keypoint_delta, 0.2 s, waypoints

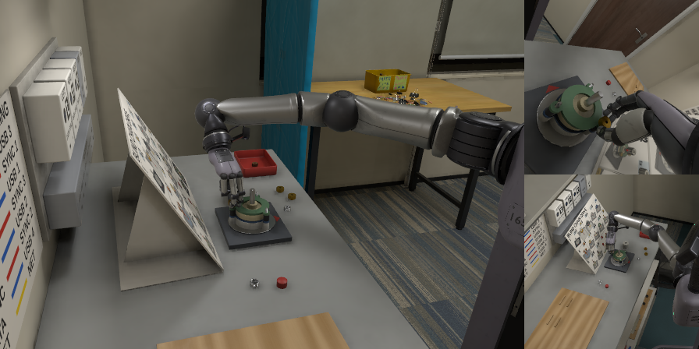R -48 471 842, 5 99 -12, 38 -13 -92, 17, tips 13 24 104, 20 55 105, 5 53 105, -8 34 55. Base. Camera 546, 2 43 90, 100 -4 0

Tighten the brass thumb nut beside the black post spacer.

R500500500503499493496501507t500503500i500497500m500494500r500500500 B500500500
